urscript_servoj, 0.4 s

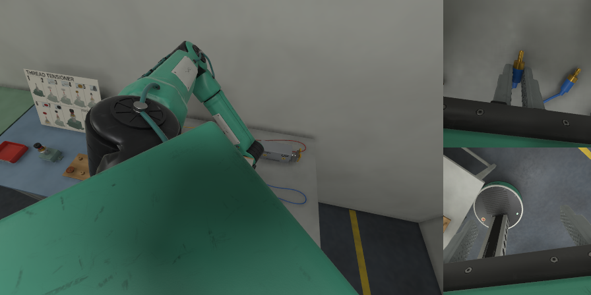R joints -24 132 34 114 -54 78 -139, 489 -310 595, 0 0 -100, 0 -100 0, 110. L joints 64 54 -122 104 -124 55 10, 379 350 38, -9 13 -99, 85 53 -1, 13. Torso joints 917. Base. Head 57 56. Camera 95 59 846, 30 47 -83, 84 -54 0
servoj([-0.4259, 2.3073, 0.5993, 1.9890, -0.9415, 1.3555, -2.4181]) # right
rq_move(0) # right
servoj([1.1221, 0.9396, -2.1292, 1.8149, -2.1683, 0.9603, 0.1780]) # left
rq_move(226) # left
set_torso([0.917])
set_base([0.000, 0.000, 0.0000])
set_head([0.9961, 0.9730])

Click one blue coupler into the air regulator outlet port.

servoj([-0.4250, 2.3080, 0.6003, 1.9870, -0.9399, 1.3578, -2.4192]) # right
servoj([1.1741, 1.2069, -2.1569, 1.9952, -2.2349, 0.9820, -0.2096]) # left
rq_move(255) # left
set_torso([0.915])
set_base([0.000, 0.000, -0.0005])
